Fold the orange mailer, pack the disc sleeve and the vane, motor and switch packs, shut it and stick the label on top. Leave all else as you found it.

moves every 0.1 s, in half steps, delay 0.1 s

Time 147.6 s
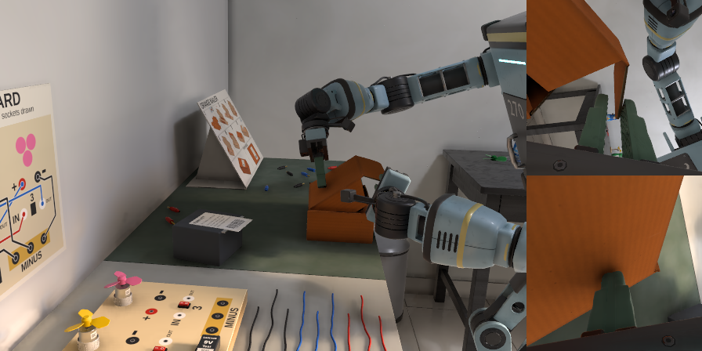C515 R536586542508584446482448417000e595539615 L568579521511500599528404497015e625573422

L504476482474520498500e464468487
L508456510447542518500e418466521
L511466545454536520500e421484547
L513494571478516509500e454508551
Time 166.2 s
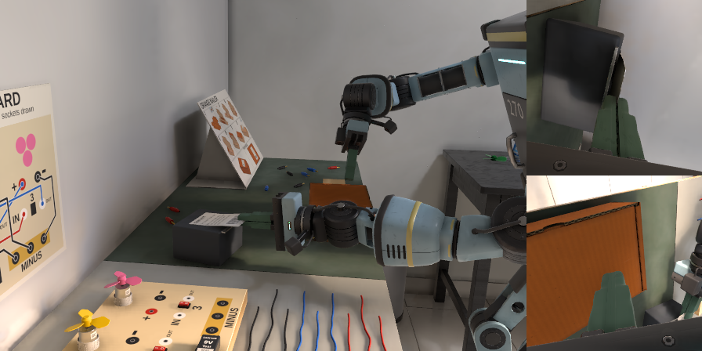C515 R551581540483584449498448415000e602540633 L489590496407510535490401504000e609574440

L528462489
L509488497
hold
hold
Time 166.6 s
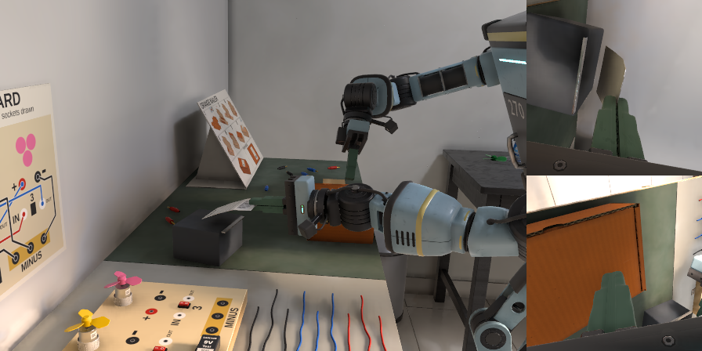C515 R551581540483584449498448415000e602540633 L494584494407511535490401504000e610571434

L506480513
L517464526499498498500
L532456544498496494500
L544458557498494494500
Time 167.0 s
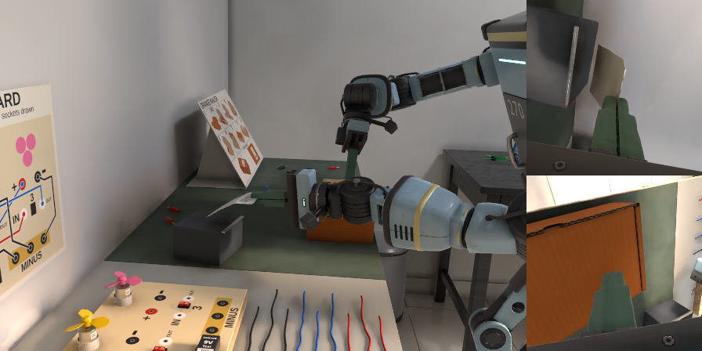C515 R551580539483584449498448415000e602540633 L496580497407511535490401503000e608570433

L551456563499492498500
L551458563500492500500
L544464551501494502500
L535470537501494504500
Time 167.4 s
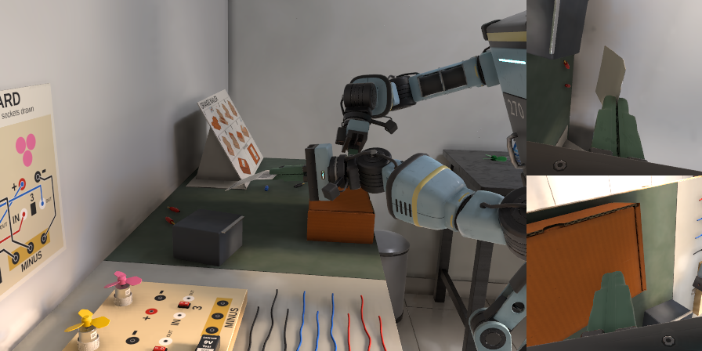C515 R551581540483584449498448415000e602540633 L507569511405513529487401503000e607571437

L518482517
L506492506
hold
hold
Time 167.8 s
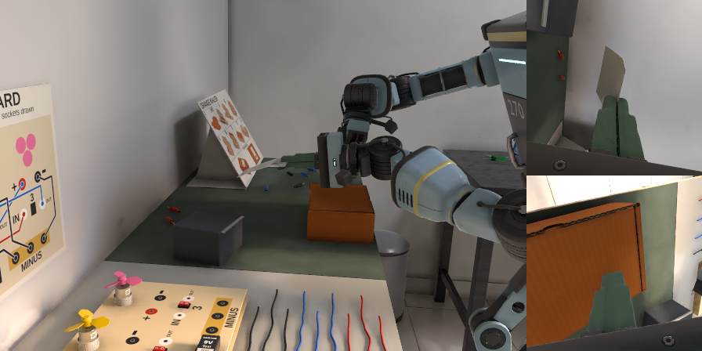C515 R551581540483584449498448415000e602540633 L511566515404512527489401503000e607572438

B499500500
B490500500
L500500500 B476500500
B465500500
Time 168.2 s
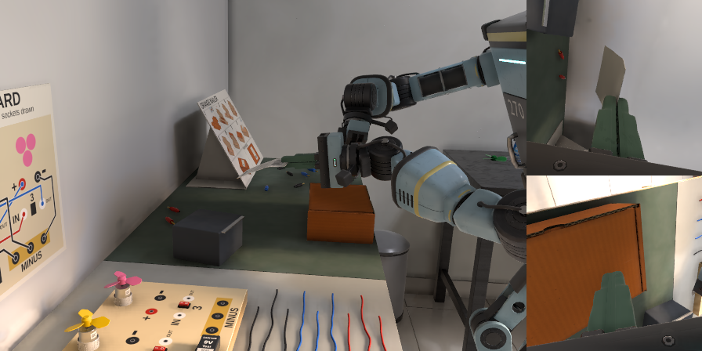C515 R552581539484584449497448415000e603540633 L511566515404512527488401503000e608572438

B464500500
B474500500
hold
hold
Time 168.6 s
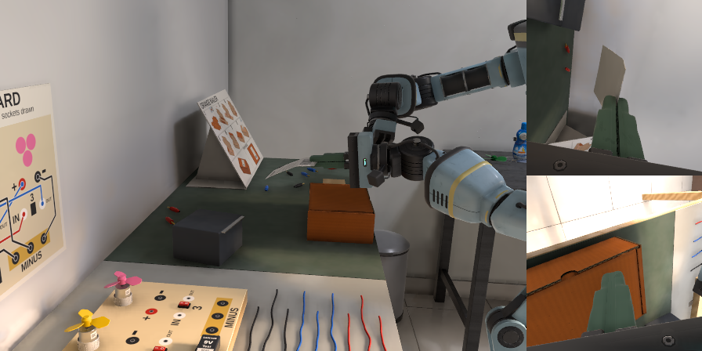C515 R568580537483584449498448415000e617540631 L527565513404511527489401503000e622572437

hold
hold
hold
hold
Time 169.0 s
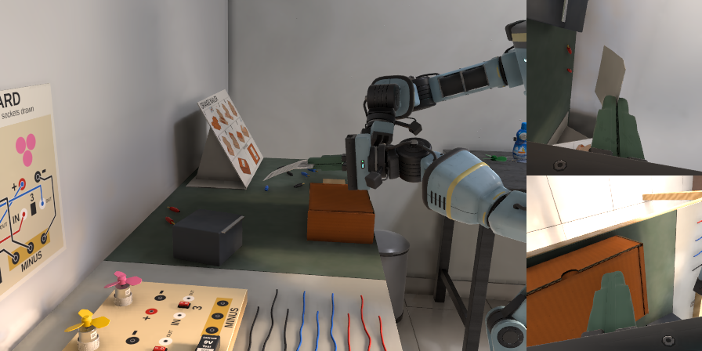C515 R566580538483584449498448415000e617540631 L525566513404512527489401503000e622572437

hold
R476492516502500499500 L526504521501496496500
R453482535506498500500 L555508545500494494500
R432474550506498500500 L570512565500492494500
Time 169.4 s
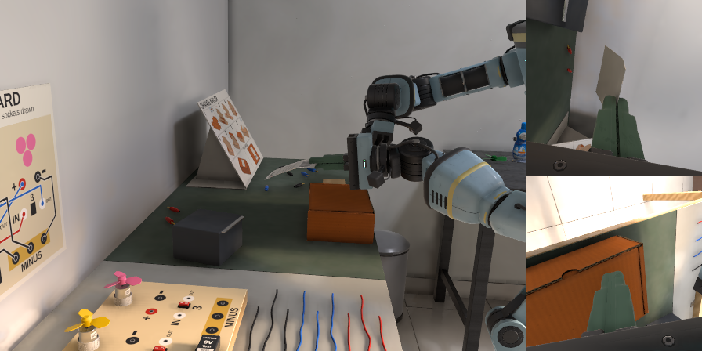C515 R563579540483585450498449414000e616538631 L529566516404513526487401502000e623574440

R420472558506500500500 L572520577500490494500
R413468563506502500500 L570520584499490496500
R416468559 L566522585497490499500e521532588
R430472551503502501500 L564522584498490501500e523526587
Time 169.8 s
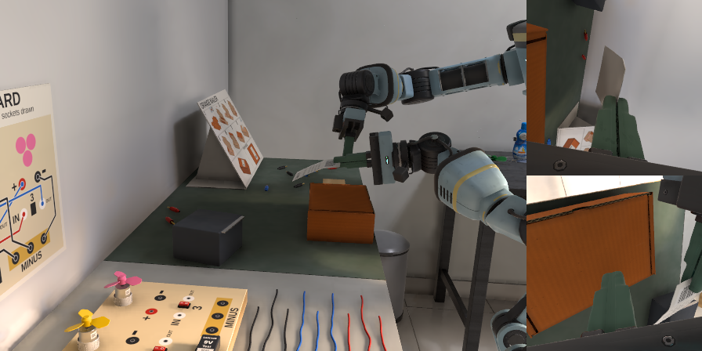C515 R548574551484587453498452412000e614533629 L543570530403517520483401502000e627581453

R446478539 L559524582499490503500e527522586
R470488523 L547526571499490504500e525516574
L530526553499492504500
L516516528
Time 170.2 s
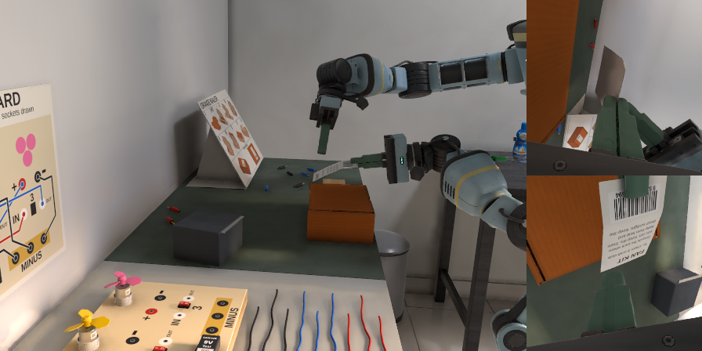C515 R536569559483587454497453412000e611529625 L555575547402515512485401501000e632586471

R500500500 L505504509
hold
hold
R500500500
